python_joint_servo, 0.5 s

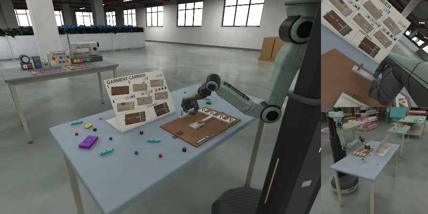R joints -72 0 123 -28 -93 37, 301 402 894, 5 2 -100, 90 43 5, 3, tips 22 40 128, 24 70 131, 8 54 76, -14 51 68. Torso joints 654. Base. Camera -674 798 1387, 90 -20 -40, -22 -98 0
arm.servo_j([-1.252, -0.001, 2.152, -0.483, -1.619, 0.646])
arm.gripper.move(0.003)
arm.move_thumb(0.022, 0.040, 0.128)
arm.move_index(0.024, 0.070, 0.131)
arm.move_middle(0.008, 0.054, 0.076)
arm.move_ring(-0.014, 0.051, 0.068)
torso.move(0.654)
base.move(0.000, 0.000, 0.000)

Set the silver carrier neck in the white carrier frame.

arm.servo_j([-1.569, 0.066, 2.045, -0.624, -1.739, 0.907])
arm.gripper.move(0.000)
arm.move_thumb(0.023, 0.049, 0.125)
arm.move_index(0.026, 0.061, 0.127)
arm.move_ring(-0.014, 0.051, 0.067)
